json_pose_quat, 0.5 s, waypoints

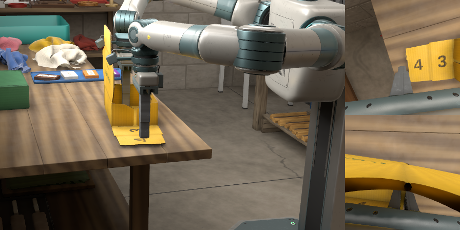R 586 -122 16, 1 1 -100, 0 -100 -1, 9. L 585 261 46, 0 4 -100, 0 -100 -4, 0. Base. Camera 816 1655 549, -20 -93 -30, -98 20 3
{"right": {"position": [0.586, -0.122, 0.016], "rotation": [0.006, -1.000, 0.000, -0.005], "gripper": 0.009}, "left": {"position": [0.585, 0.261, 0.046], "rotation": [0.018, -1.000, 0.002, 0.000], "gripper": 0.000}, "base": [0.000, 0.000, 0.000]}

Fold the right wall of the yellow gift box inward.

{"right": {"position": [0.585, -0.126, 0.003], "rotation": [0.002, -1.000, 0.002, 0.000], "gripper": 0.004}, "left": {"position": [0.587, 0.259, 0.045], "rotation": [0.018, -1.000, 0.002, 0.001]}}
